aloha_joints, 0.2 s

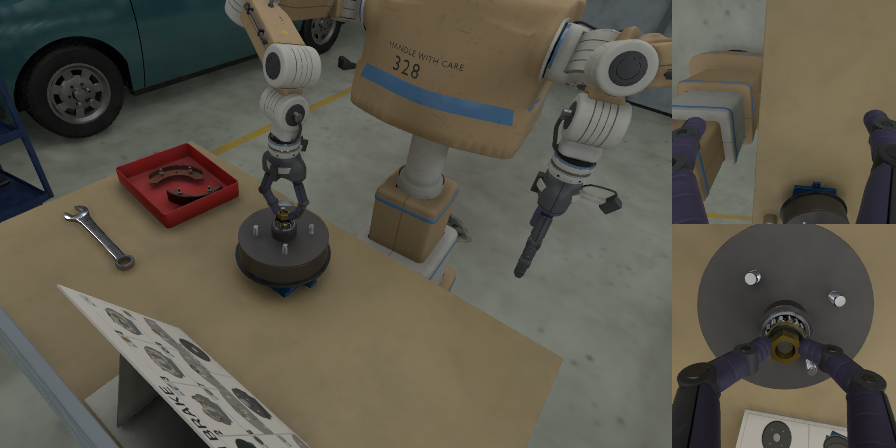R joints 100 10 -112 82 -71 12 65, 425 -141 164, 0 0 -100, -13 99 0, 19, tips 0 -17 146, 0 18 146. L joints 128 49 -121 129 -73 18 -9, 311 312 257, 0 -2 -100, 100 8 0, 126, tips 0 75 146, 0 -74 146. Torso joints 576. Base. Camera 976 299 744, -66 -37 -65, -55 83 8
[2.232, 0.856, -2.114, 2.246, -1.276, 0.307, -0.163, 1.00, 0.000, 0.075, 0.146, 0.000, -0.074, 0.146, 1.743, 0.166, -1.952, 1.424, -1.245, 0.210, 1.135, 0.15, 0.000, -0.017, 0.146, 0.000, 0.018, 0.146, 0.576, 0.000, 0.000, 0.000]

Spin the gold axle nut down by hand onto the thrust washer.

[2.231, 0.856, -2.114, 2.245, -1.276, 0.307, -0.164, 1.00, 0.000, 0.074, 0.146, 0.000, -0.073, 0.147, 1.748, 0.160, -1.961, 1.413, -1.239, 0.222, 1.627, 0.03, 0.000, -0.002, 0.140, 0.000, -0.003, 0.137, 0.576, 0.000, 0.000, 0.000]
